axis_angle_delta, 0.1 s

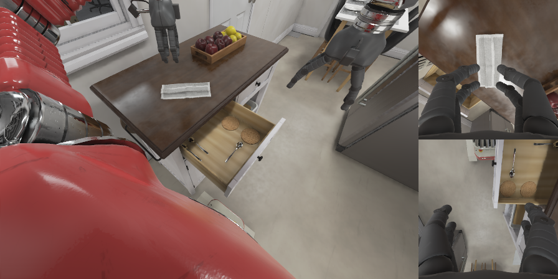R 543 1 1061, 0 0 -100, 0 100 0, 126, tips 18 -74 147, 18 74 147, -18 74 147, -18 -74 147. L 419 470 1063, -1 -1 -100, 75 67 -1, 30, tips 19 23 146, 18 -23 147, -18 -23 147, -18 24 146. Camera 91 43 1321, 42 33 -84, 62 -79 0

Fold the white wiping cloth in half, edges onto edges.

right position: 0.0 0.0 0.0
left position: 0.9 0.0 -2.5; rotation: -0.80 0.59 0.11 1.7; gripper: 2.1; thumb: 0.0 -0.5 0.0; index: 0.0 0.5 0.0; middle: 0.0 0.5 0.0; ring: 0.0 -0.4 0.0
